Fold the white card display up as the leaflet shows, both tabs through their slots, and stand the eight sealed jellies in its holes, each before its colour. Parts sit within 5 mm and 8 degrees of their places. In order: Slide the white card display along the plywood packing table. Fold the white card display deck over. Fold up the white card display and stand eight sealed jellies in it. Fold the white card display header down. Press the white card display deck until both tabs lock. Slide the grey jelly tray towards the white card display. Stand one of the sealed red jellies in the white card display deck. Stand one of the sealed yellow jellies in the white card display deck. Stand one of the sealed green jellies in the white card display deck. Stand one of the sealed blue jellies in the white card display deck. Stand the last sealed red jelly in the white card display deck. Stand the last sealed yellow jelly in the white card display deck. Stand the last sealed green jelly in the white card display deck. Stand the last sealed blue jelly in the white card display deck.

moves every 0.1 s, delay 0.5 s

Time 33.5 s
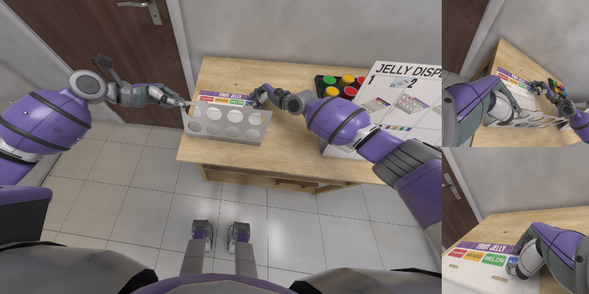C564 R536621365431571511515499599014t518525623i516565624m506543573r490540564e599567272 L474588332591528469487449415000t517459624i517449624m506455563r490457556e395566259 E503565

R500481498t498493501i499510501 L504520525491500502500t503469483i506528483
R499462500502498497500t498494501i499509501m500500501r500500501 L505524527492500502500
R499450500505496494500t499499500i499502500e514480502 L505528527493500502500
R496450496507493492500t500495500i500505500 L504522519495500501500
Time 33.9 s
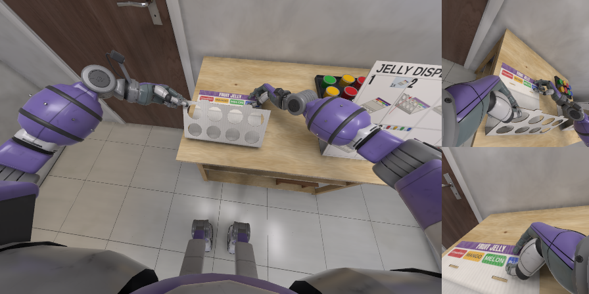C564 R536621365431571511515499599014t518525623i516565624m506543573r490540564e599567272 L475594337590526465488437423000t516459624i517448624m506455563r490457556e401569267 E503565

R492455491508492490500t500490500i500509500 L502510509t501470484i506530482
R484470481509491489500
R477483472510490488500i500506500
R472496466510490487500
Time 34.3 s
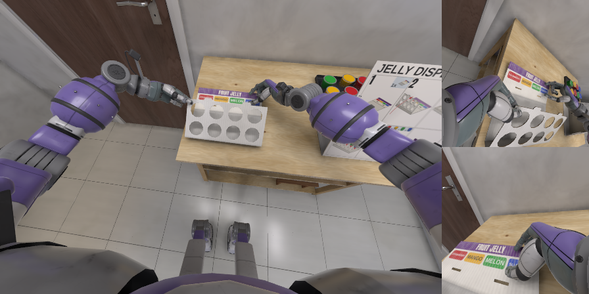C564 R536610364433573511513497599026t515518624i515576626m506543574r490540566e603563271 L477603347589523461489428432000t517458624i517447625m506455563r490457556e412571278 E503565

R471501465510490487500 Lt500471485
R471506465510490488500
R473512465509491489500
R476519468508492490500e494515492
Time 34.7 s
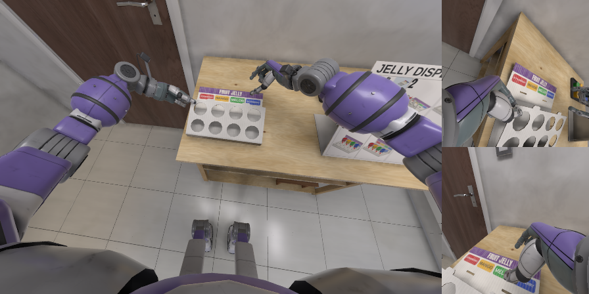C564 R532594359443581513500484599039t515510625i515584626m506543574r490540566e607559270 L478607351589522460489425434000t518457624i517447625m506455563r490457556e415571280 E503565

R479521471507493491500e493515492
R486516480505495494500e495511494
hold
hold
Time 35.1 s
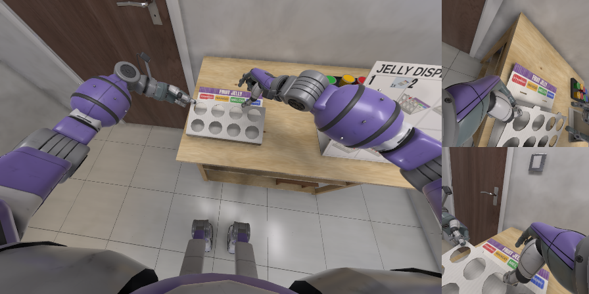C564 R520596345457588519482471594041t515508625i515585626m506543574r490540566e605565266 L477607351589522461490425434000t518457624i517447625m506455563r490457556e415571280 E503565

Lt498471485i506531481
hold
R500500500
R500504500 Lt499482492i504520490
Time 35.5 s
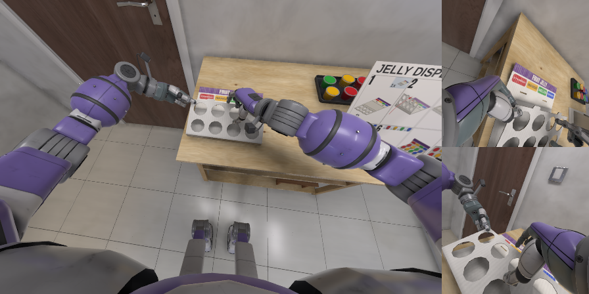C564 R514602335465590524471465589041t515508625i515585626m506543574r490540566e604569264 L477607351589522461490425434000t518458624i517447625m506455563r490457556e415571280 E503565

R500514501 L499501500t500497499i501504499
R501519501 Lt500501500i500499500
R501513500 Lt500501500i500498500
R500505500 L499500500t500501500i500498500
Lt500502500i500498500
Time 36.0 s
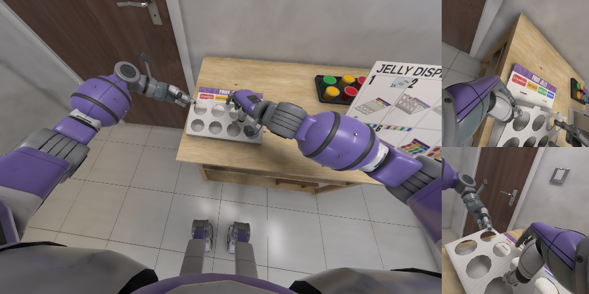C564 R514603335465590524471465589041t515508625i515585626m506543574r490540566e603569264 L477607351589522461490425434000t518458624i517447625m506455563r490457556e415571280 E503565

R500502500 L492499502t500503500i500497500
R500502500 L476498505t498510500i499490500m500501505r500502504
R500506500i500499500 L467499509502499502500t498505500i499496500r500501505
R499516500 L479503516507497506500t498509500i499492500m500501503r500501505
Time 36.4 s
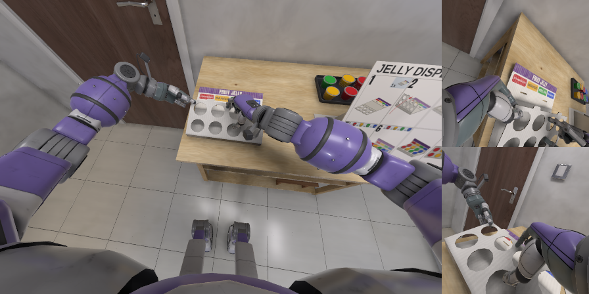C564 R514608335465590524471465589041t515508625i515586626m506543574r490540566e603571262 L477608351589523461490425434000t518460624i516444625m506455563r490457556e415571280 E503565

R500523500i500498500 L495507522512495509500t498511500i499490500m500502504r500501505
R500520500 L505510524514494511500t499511500m500502504r500501505
R501514500 L508511525515493511500r500501504
R500511499 L509512526515493511500m500498504
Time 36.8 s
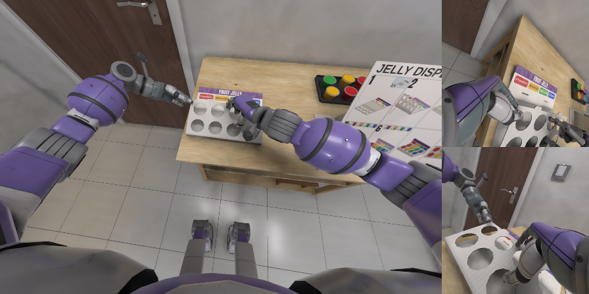C564 R514609335464590524471465589041t515508625i515586626m506543574r490540566e602572262 L471607352589523461490426434004t517466624i516438625m506456565r490458558e413569281 E503565

R500510499i500499500 L509513526515493512500
R500510500t500504500i500495500r500500499 L509512525515493512500e507501504
Rt500507500i501491500m500500497r500500497 L513511522513494510500m500500501e507502504
Rt500504500i501493500 L519507514509496506500
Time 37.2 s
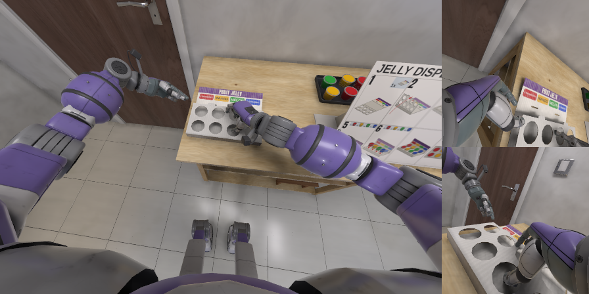C564 R514616335464590524471465589042t515508624i515586626m506543574r490540566e600575260 L468611362587540472504437422019t515477624i515428625m506458570r490459564e415569282 E503565

Rt499502500i500497500m500500497r500500497 L525505505504498503500
Rt499499501i500501500m500500497r500500497 L529502500
Rt499497501i500502500r500501498 L526497497
Rm500500499r500501500 L514486494
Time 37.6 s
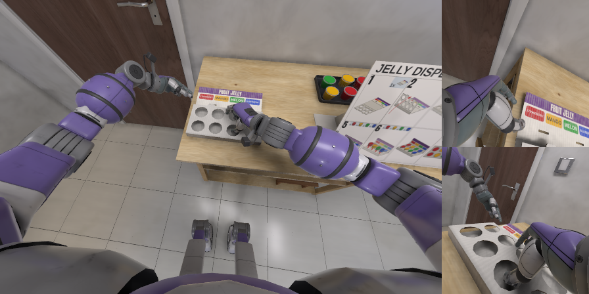C564 R514617335465591523471466589038t516511624i515585626m506543574r490540566e600575260 L472617373581558491521457412022t515479624i515427625m506456574r490459566e418570284 E503565

Rt498496500i499502500m500500501r500500501 L503476492501501499500
Rt498500500i499498500m500500502r500500502 L497474489504504498500i500501500
Rm500500502 L496475486506507498500
Rm500500502r500500502 L495477483507508497500
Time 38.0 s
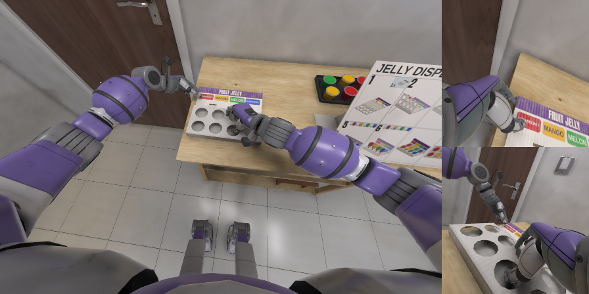C564 R514617335465591523471466589033t517514624i515581626m506543570r490540561e600575260 L482618375579562496524463410022t515479624i515427625m507457574r490459566e422572285 E503565

Rt498495501i500503500 L496482484506507497500i501502500
L498490491
Rm500500501
hold
